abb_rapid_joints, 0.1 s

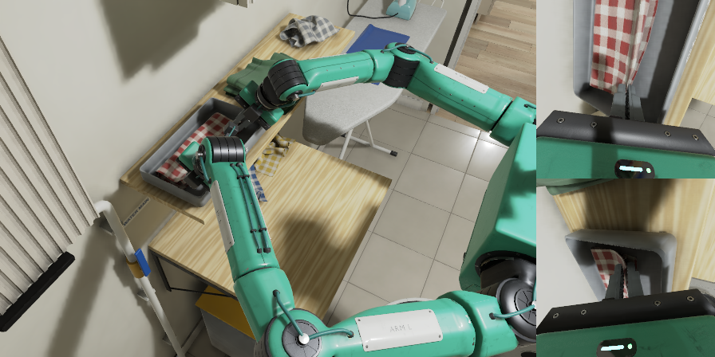R joints 95 10 -76 74 -117 81 -30, 763 43 342, 58 14 -80, -81 0 -59, 7. L joints 108 44 -95 88 82 -66 -46, 763 249 342, 58 -13 -80, -81 0 -59, 3. Torso joints 670. Base. Camera 285 716 1110, 32 -55 -77, -87 -50 -1
T_ROB_R: MoveAbsJ [95.4,10.1,-76.4,74.1,-117.2,81.3,-29.6], vmax, fine, tool0;
T_ROB_R: g_MoveTo 7.3;
T_ROB_L: MoveAbsJ [107.5,44.1,-95.2,87.7,82.4,-66.1,-45.8], vmax, fine, tool0;
T_ROB_L: g_MoveTo 2.9;
Set_torso [670.4];
Set_base [0.0,0.0,0.0];

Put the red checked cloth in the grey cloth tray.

T_ROB_R: MoveAbsJ [95.3,10.0,-76.3,74.1,-116.7,82.1,-29.0], vmax, fine, tool0;
T_ROB_R: g_MoveTo 5.3;
T_ROB_L: MoveAbsJ [107.5,44.3,-95.1,87.8,83.4,-67.1,-46.0], vmax, fine, tool0;
T_ROB_L: g_MoveTo 5.5;
